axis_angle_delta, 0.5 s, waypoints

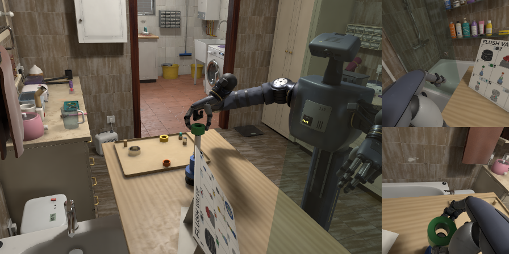R 594 -212 252, 33 35 -87, 73 -68 0, 49, tips 16 14 124, 24 78 125, 6 78 125, -10 42 56, -22 41 51. L 529 341 291, 41 -26 -88, -83 -51 -23, 96, tips 15 13 123, 24 -105 124, 6 -106 125, -10 -40 66, -21 -39 59. Base. Camera 1275 635 727, -55 -73 -40, -81 59 4

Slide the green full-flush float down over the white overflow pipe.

right position: -0.1 0.0 -6.1; rotation: -0.32 0.95 -0.05 0.9; gripper: 3.4; thumb: 0.2 2.1 -0.4; index: -0.1 -1.1 -0.2; middle: 0.0 -1.0 -0.2; ring: 0.0 0.0 0.0; little: 0.1 0.0 0.0
left position: 0.0 0.0 0.0; thumb: 0.0 0.0 0.0; index: 0.0 0.0 0.0; ring: 0.0 0.0 -0.1; little: 0.0 0.0 0.0
base: 0.0 0.0 0.0
